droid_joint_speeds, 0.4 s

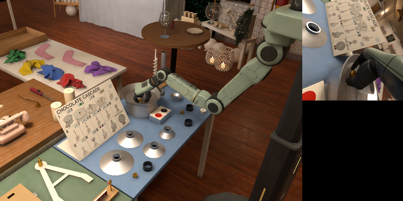R joints -11 23 84 10 -67 -46, 724 159 123, 26 -22 -94, 65 76 0, 17, tips 20 31 149, 20 82 150, 8 53 87, -13 48 79. Torso joints 728. Base. Camera -352 1136 1113, 59 -58 -56, -69 -72 3

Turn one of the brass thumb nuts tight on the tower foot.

[0.10, 0.07, -0.12, 0.09, 0.03, -0.12, 0.86, 0.000, 0.000, 0.000, -0.001, -0.003, -0.002, 0.000, 0.000, 0.000, 0.000, 0.000, 0.000, 0.000, 0.000, 0.000, 0.002]
